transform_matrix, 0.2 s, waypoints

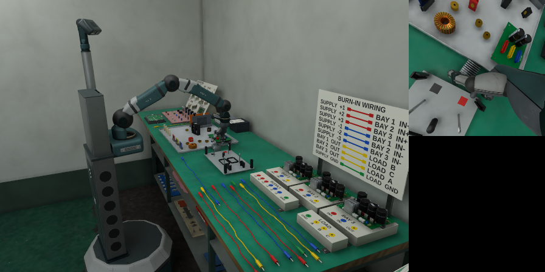R 621 -176 852, -21 -56 -80, 27 75 -60, 0, tips 86 37 100, 20 41 116, 6 36 74. Base. Camera -325 -1685 1527, 45 83 -33, 88 -48 -3
matrix: -0.938 0.275 -0.213 0.621 0.347 0.749 -0.564 -0.176 0.005 -0.603 -0.798 0.852; gripper: 0.000; thumb: 0.086 0.037 0.100; index: 0.020 0.041 0.116; middle: 0.006 0.036 0.074
base: 0.000 0.000 0.000

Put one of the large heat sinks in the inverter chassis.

matrix: -0.942 0.272 -0.195 0.623 0.334 0.751 -0.570 -0.159 -0.009 -0.602 -0.798 0.833; thumb: 0.087 0.036 0.100; middle: 0.006 0.035 0.074
